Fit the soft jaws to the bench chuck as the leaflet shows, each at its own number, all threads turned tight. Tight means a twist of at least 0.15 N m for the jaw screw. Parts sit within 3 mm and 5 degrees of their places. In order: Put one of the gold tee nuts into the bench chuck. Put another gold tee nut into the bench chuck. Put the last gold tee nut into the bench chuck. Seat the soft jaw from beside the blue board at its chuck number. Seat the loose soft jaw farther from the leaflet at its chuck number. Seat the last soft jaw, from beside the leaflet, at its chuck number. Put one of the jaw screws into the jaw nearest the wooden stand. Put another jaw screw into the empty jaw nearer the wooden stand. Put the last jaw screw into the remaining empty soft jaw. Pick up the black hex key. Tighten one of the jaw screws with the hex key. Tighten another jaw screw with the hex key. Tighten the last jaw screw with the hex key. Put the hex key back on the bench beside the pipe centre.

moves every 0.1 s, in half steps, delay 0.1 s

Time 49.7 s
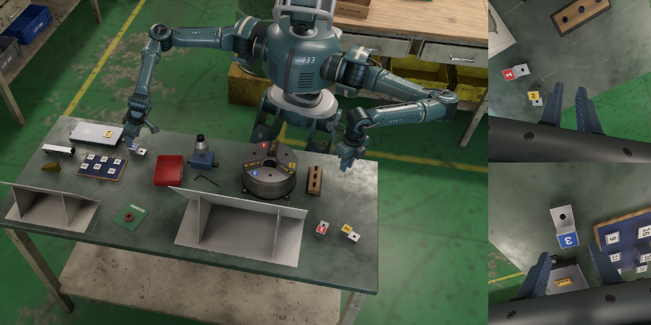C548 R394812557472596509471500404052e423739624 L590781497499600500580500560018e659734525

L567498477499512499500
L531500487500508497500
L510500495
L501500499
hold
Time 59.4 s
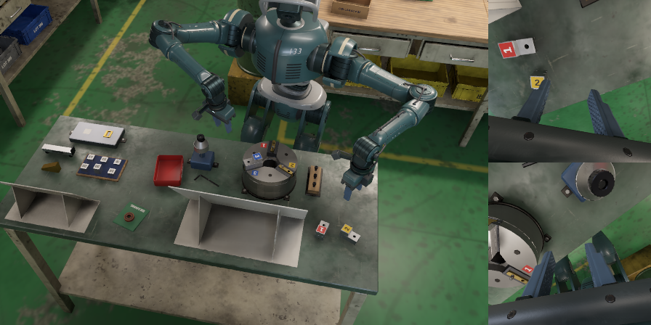C548 R481784550512598516421500562042e428720601 L592796479500600501571499570052e643737533

R392494575493456505500 L491564424497480500500
R392494575494456503500 L495548458497484500500
R393494576494456503500e467524616 L498526482497490500500
R393494576493456505500e476530621
R393494573492454503500e486538622
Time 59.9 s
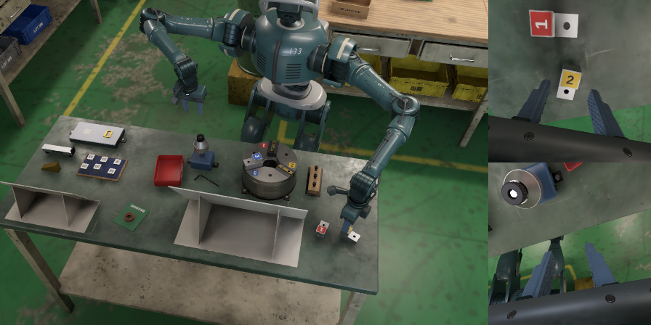C548 R452783570503599512403500524042e415725630 L590811462500600500559500581052e630740523

R393494573493448502500e496542621 L501500501500500500500
R399494570492442500500 L500500500
R407494564490436499500
R436496544490442499500
R464498522493452499500
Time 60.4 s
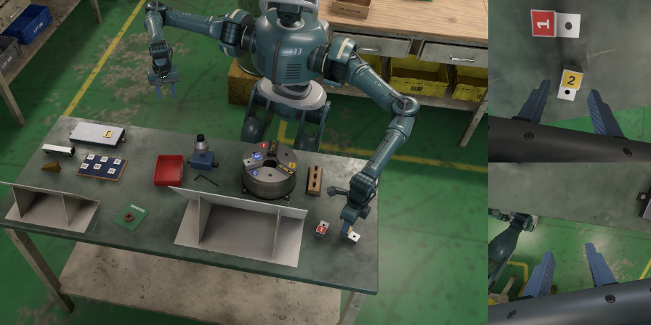C548 R425781589500600504403500474042e414737661 L590811462500600500559500581052e630740523

R486500506497472500500
hold
hold
R500500500500500500500
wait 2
L503524503
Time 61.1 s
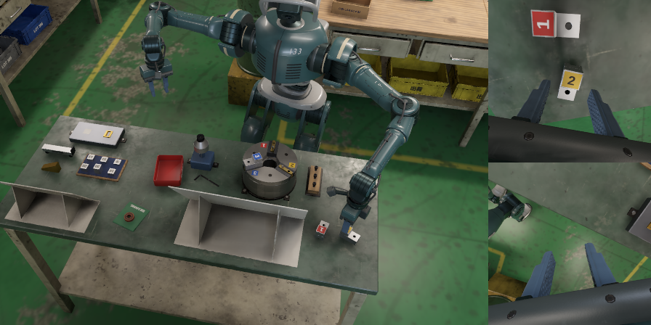C548 R420781592500600500412500453042e416740666 L590811462500600500559500581052e630740523

L506548503
L504558501
L500550500
L499530501
hold
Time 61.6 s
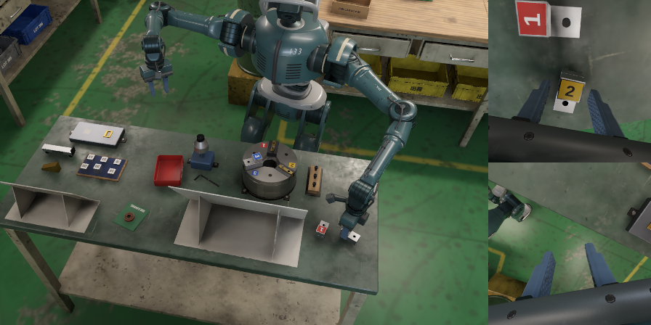C548 R420781592500600500412500453042e416740666 L591822462500600500559500581052e629745522

hold
L500498500500500500460
L500500500500500500460
L500500500500500500460
L500500500500500500462
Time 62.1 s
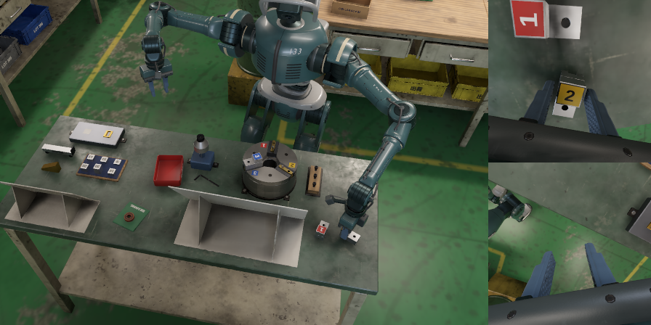C548 R420781592500600500412500453042e416740666 L591823462500600500559500581038e629745522

hold
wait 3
L500492500
L499478501
L486446512e509474505
L469416528500502500500e515460511
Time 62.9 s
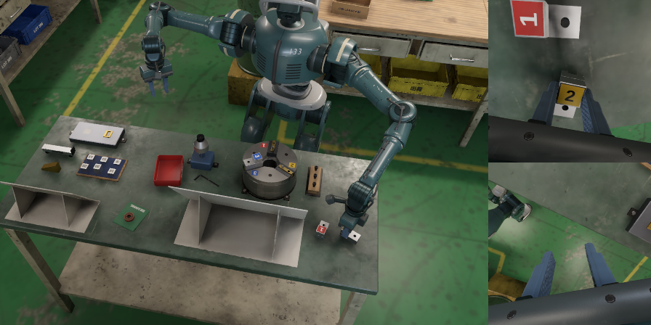C548 R420781591500600500412500453042e416740666 L591822462500600500559500581031e629745523

L447404549500504500500e516458512
L431412567500504500500
L419426577500504500500
L415438585
L409446588500502500500e480474492
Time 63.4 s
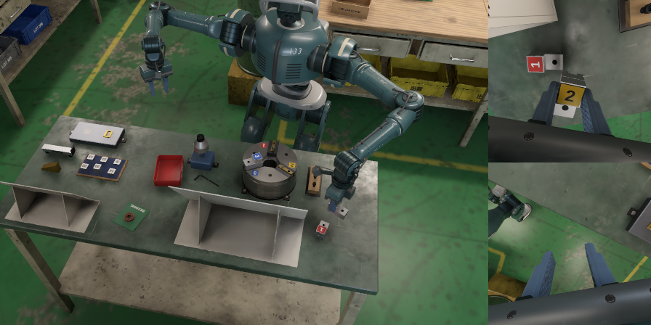C548 R420781592500600500412500453042e416740666 L576801476500600500561500579031e632736525

L408452589500504500500e468470487
L405458592e458470484
L405464592501502501500e450472481
L405472592501504501500e438476479
L411480586e432480479
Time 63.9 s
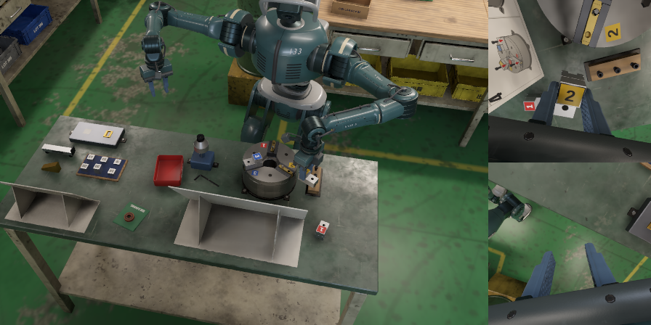C548 R420781592500600500412500453042e416740666 L552789500500600500563500578031e623728521

L432496566500504500500e444486484
L458508543501504501500e463494490
L481508521
hold
hold
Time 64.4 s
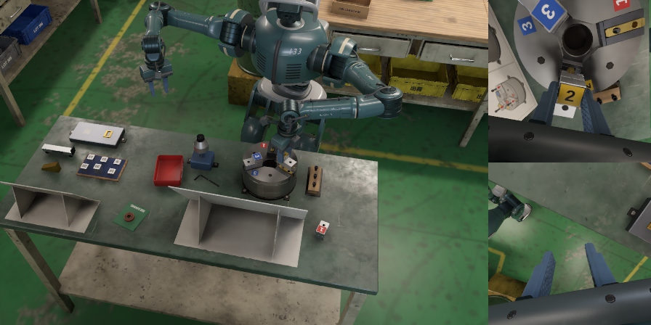C548 R420781592500600500412500453042e416740666 L537788515500600500565500576031e611725518

hold
hold
L500512500
L499526501
L499530501499500499500
L500526500
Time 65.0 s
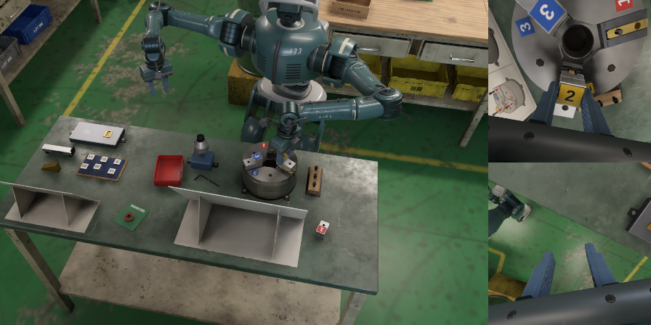C548 R420781592500600500412500453042e416740666 L536791515500600501565500576031e611727517

L500520500
L501514501
L499506501
hold
hold
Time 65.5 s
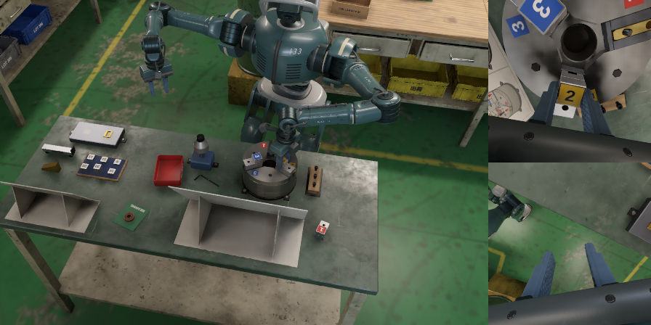C548 R420781592500600500412500453042e416740666 L536797515500600500565500576031e610729517

hold
L499502501500500500511
hold
hold
hold
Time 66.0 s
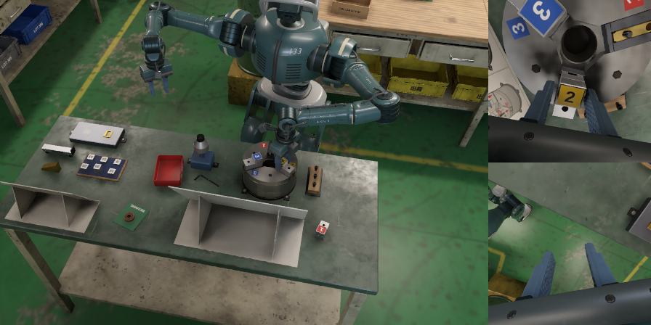C548 R420781592500600500412500453042e416740666 L536797515500600500565500576042e610729517

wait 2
L501484499
L501468499
L500454500
L503450497501494501510e506474508
L512456481503462506500e525480512
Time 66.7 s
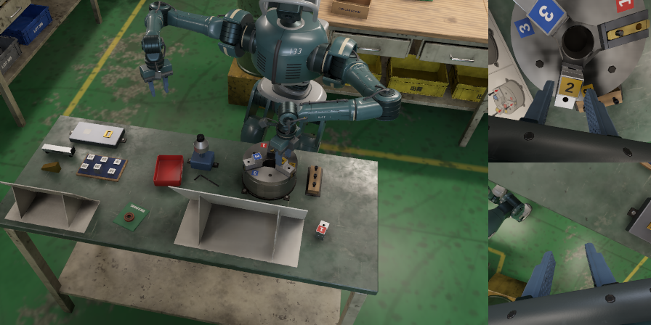C548 R420781592500600500412500453042e416740666 L536790515500600500565500576043e610727517

L522472461505426510500e542494514
L540496429506408514500e556512516
L558516401505404515500e566524520
L568534386501410514500e559530518
L570544385499418513500e547530516
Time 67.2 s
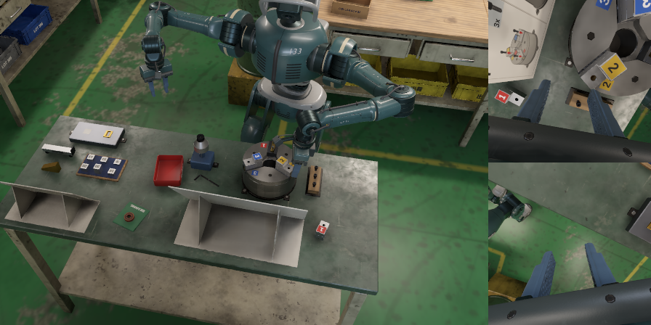C548 R420781592500600500412500453042e416740666 L546787498488599500499500600052e622727521

L568552386496420513500e533528511
R500500500 L567560388495418512500
L563570395491414510500
L554574408489412509500
L535562440490426508500
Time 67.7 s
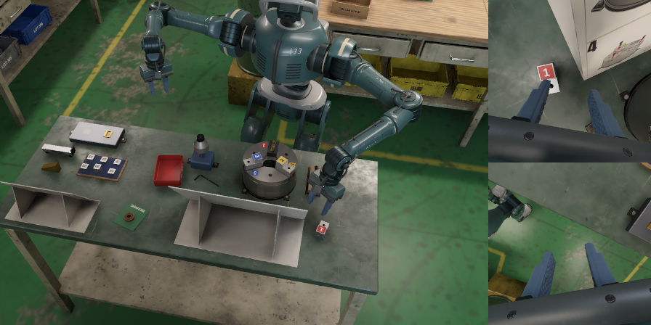C548 R420781592500600500412500453042e416740666 L564803469483597483429500571052e631735524

L516546471492446506500e497510497
L504524490493472502500e494498497
L499508499497490500500e500500500
hold
L500500500500500500500
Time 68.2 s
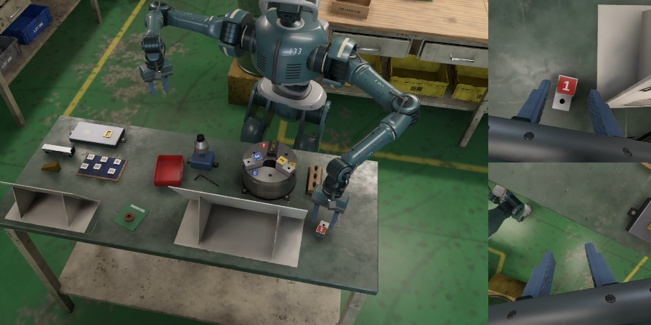C548 R420781592500600500412500453042e416740666 L568811462487596473410500543052e630738523

hold
L500504500
L504524501
L507548501
L504556501
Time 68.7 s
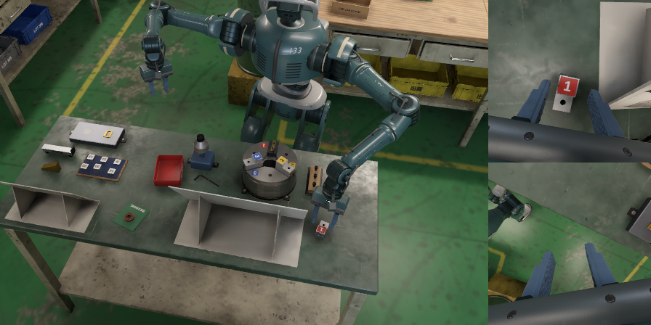C548 R420781592500600500412500453042e416739666 L569814462487596473410500543052e630739523

L501552501
L500530500e491504498
hold
L497498500
L499500501500500500460
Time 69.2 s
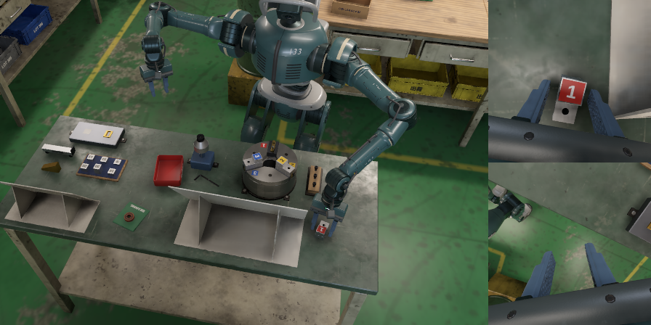C548 R420781592500600500412500453042e416740666 L569823462487596473410500543052e628742522

L500500500500502500460
L500500500500502500460
L500500500500500500460
hold
hold
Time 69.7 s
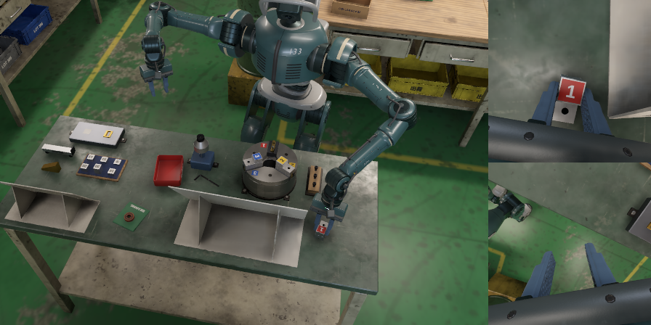C548 R420781592500600500412500453042e416740666 L569823462487595473410500544031e628742522

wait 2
L500492500
L500480500
L496444504499496501500
L491414516500494500500
L480392536500494500500
L471392555500492500500e516458515
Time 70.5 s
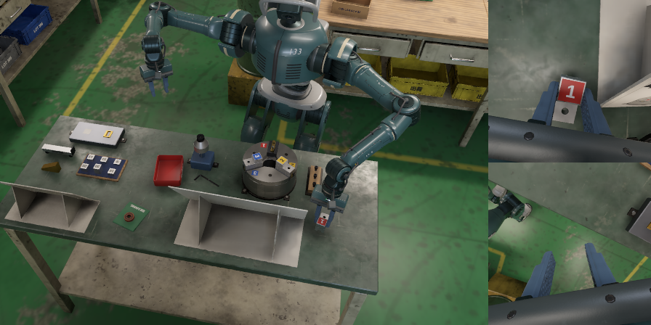C548 R420781592500600500412500453042e416740666 L568810465488596473409500541031e631739524

L461402573500492500500e509460511
L454416583500492500500e502466507
L449430592500492500500e493468502
L448440599500492500500e481468497
L444448606500494500500e474466493
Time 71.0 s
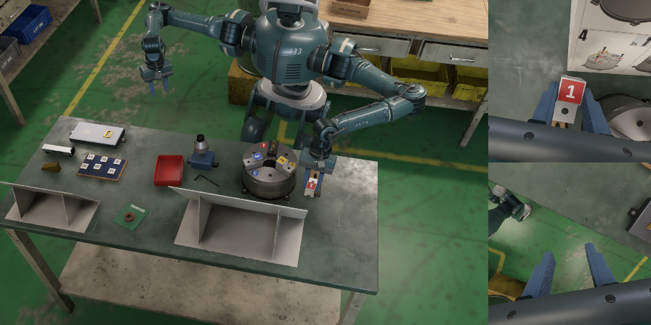C548 R420781592500600500412500453042e416740666 L556788486490596472406500534031e632730526

L443458607500494500500e461464489
L440468610500492500500e448460485
L440476610500492500500e437460483
L440486610501492501500e424462482
L439496612501492501500e407462483
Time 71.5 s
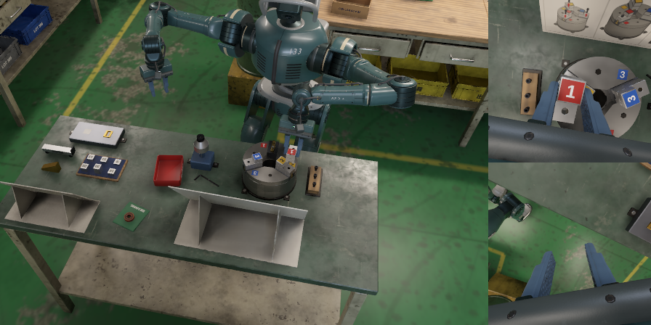C548 R420781592500600500412500453042e416740666 L541779515492595471404500528031e621720523

L444516606500490500500e397470485
L449532594500490500500e395484488
L466540564501492501500e422500491
L483538533501494501500e453510492
L495524512e480508495
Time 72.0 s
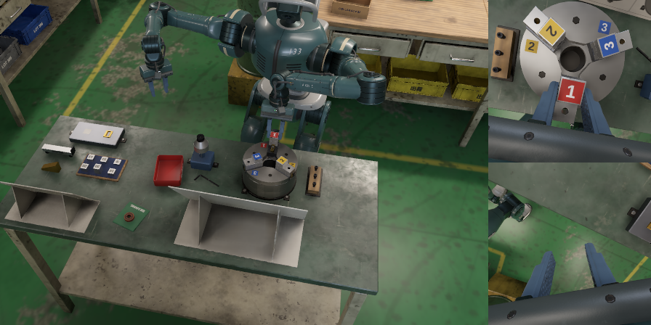C548 R420781592500600500412500453042e416740666 L528786537494595470402500519031e596714520

Le496502499
L500498500
hold
L500500500
L500510500
L500522503
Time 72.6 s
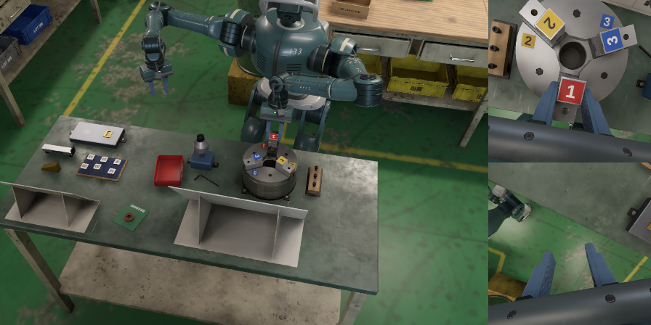C548 R420781592500600500412500453042e416740666 L528789538494595470402500519031e594715519

L500528503
L501528501
L500522500
L500512500
L500506500
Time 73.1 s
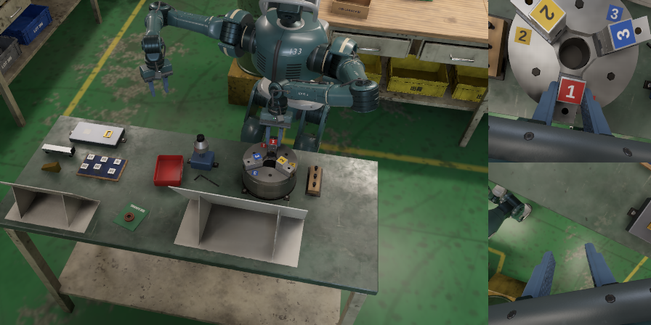C548 R420781592500600500412500453042e416740666 L528796538494595470402500519031e592719517

hold
hold
L499500499501500499511
hold
L500500500500500500500
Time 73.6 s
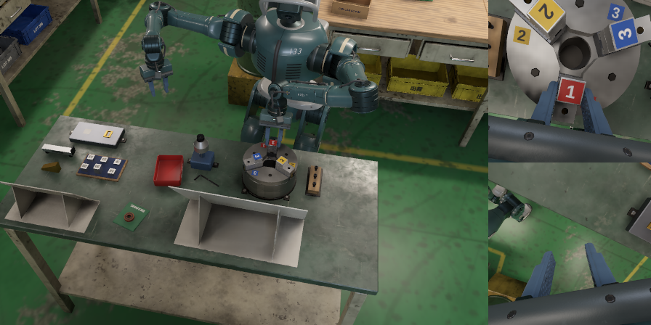C548 R420781592500600500412500453042e416740666 L528796537495596471402501519037e591720517

hold
hold
hold
L500486500
L501470499
L501454499e515470511
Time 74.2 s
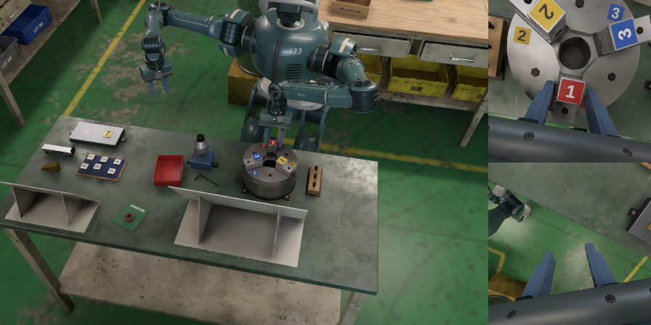C548 R420781592500600500412500453042e416740666 L528795538495595471402500519042e592719517

L503448497501502499484
L518456489507512498500
L538470476514524497500
L566494454515530495500
L585516439515530495500
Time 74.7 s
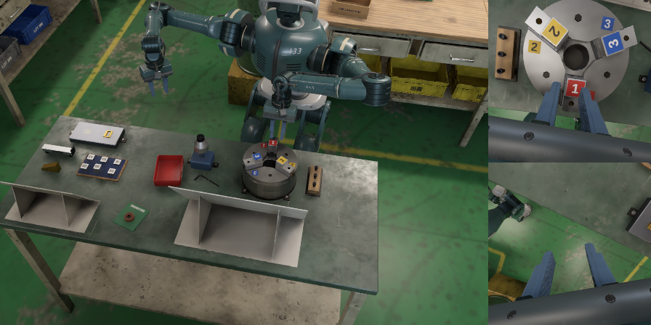C548 R420781592500600500412500453042e416740666 L532784535494597476404500527026e603715519

L592536435514528494500
L592546435512526492500e602550533
L588556439512524492500e582544534
L581564444512526492500
L567572456512528490500
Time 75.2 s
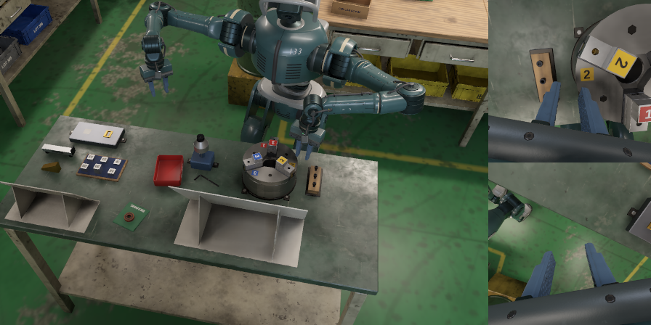C548 R420781592500600500412500453042e416740666 L556794519494599492414499550026e633729526

L550576469512528490500
L523556483507518493500
L507534495
L500514500
hold
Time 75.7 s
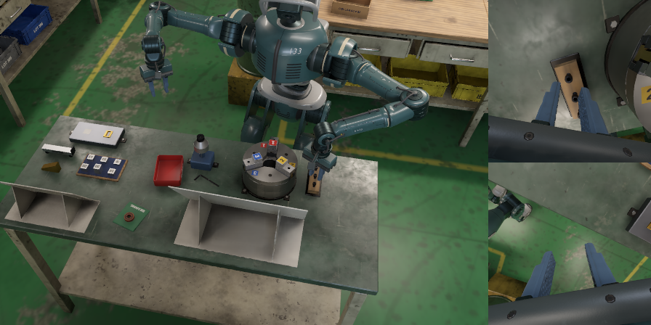C548 R420781592500600500412500453042e416740666 L567810512500600500424500565026e637736528

hold
L500508500
L501520499
L501532499
L500538497
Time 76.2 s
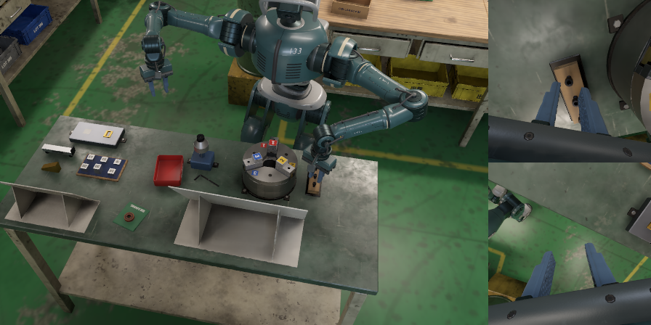C548 R420781592500600500412500453042e416740666 L567813511500600500424500565026e637737528

L500536500
L500526500e496502496
L500514500
hold
hold
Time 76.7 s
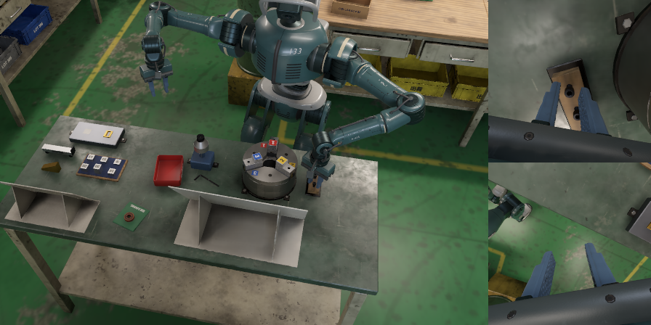C548 R420781592500600500412500453042e416740666 L567820511500600500424500565026e635739526

L500500500499500501474
hold
hold
hold
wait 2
L500484500
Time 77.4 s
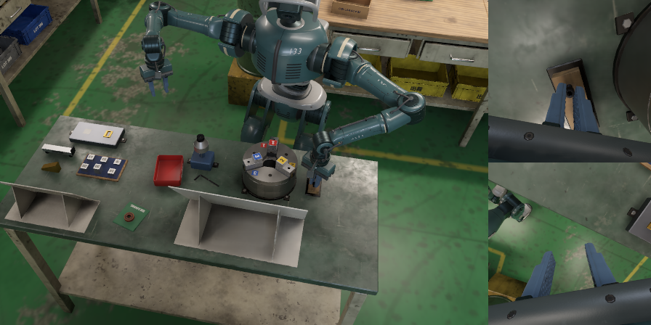C548 R420781592500600500412500453042e416740666 L567820511500600499424500565012e636739527

L500464500
L500436500
L499414499501504499500
L493396499501522499500e502464507
L480388498501542499500e490458499
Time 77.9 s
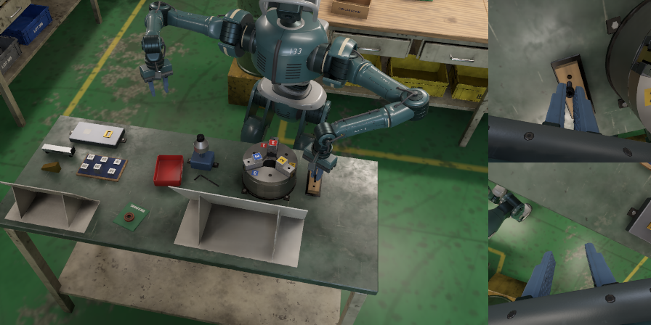C548 R420781592500600500412500453042e416740666 L567807511500600500425500566012e638736529

L456390498500558500500e467454486
L433402499500568500500e442452474
L412428499500578500500
L401458499500584500500
L419492500500584500500
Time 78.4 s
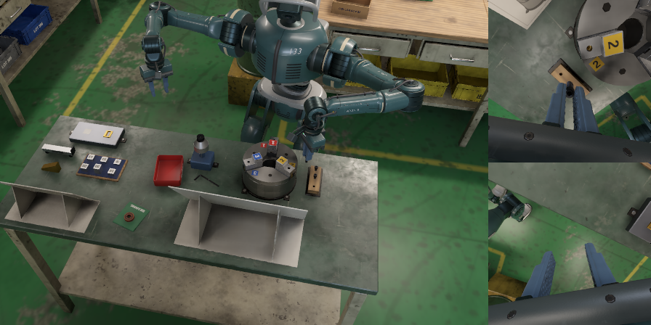C548 R420781592500600500412500453042e416740666 L553781511500600500470500595012e627724524

L446518500500574500500
L474536498500544503500e477510490
L493540499500516503500
L500526500
hold
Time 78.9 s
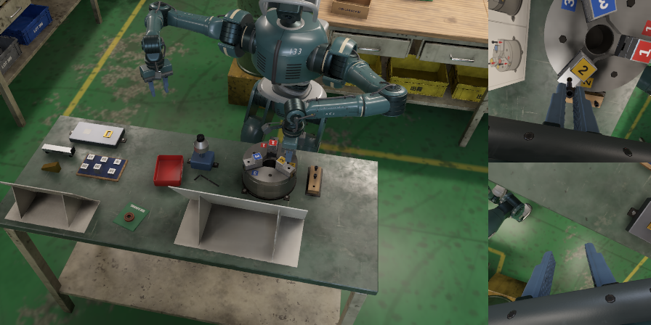C548 R420781592500600500412500453042e416740666 L540785511500600500521500598012e614725519

L500502500
hold
hold
L506508500
L508516500500500497500
L508518500
